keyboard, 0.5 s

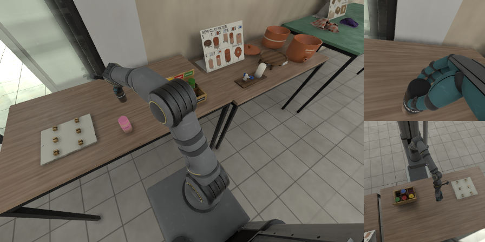R -322 457 549, -45 89 6, 13 -1 99, 33, tips 11 14 106, 20 59 105, 3 61 105. Base. Camera 595, 0 80 60, 100 0 0

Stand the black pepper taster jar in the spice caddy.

> d97 r63 w15 e3 x15
